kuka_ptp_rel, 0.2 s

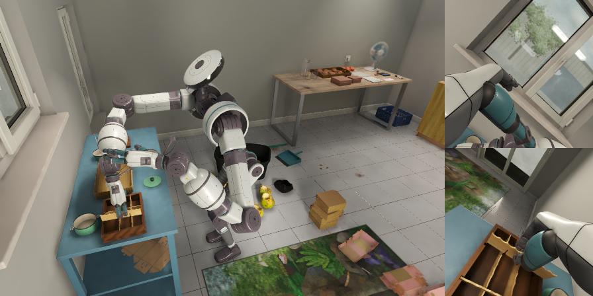R joints 120 8 -107 88 -81 40 169, 660 266 103, 0 -5 -100, 7 100 -5, 0, tips 22 49 152, 29 67 154, 6 66 154. L joints 32 44 26 138 67 -46 78, 599 297 475, 47 -88 -10, -87 -44 -24, 119, tips 21 14 152, 30 -130 154, 6 -130 154. Torso joints 426. Base. Camera 577 1345 1078, -33 -79 -52, -92 38 1

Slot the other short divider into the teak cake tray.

R: PTP_REL {A1 -0.31, A2 0.19, A3 0.24, A4 -0.04, A5 0.29, A6 -0.05, A7 -0.68}
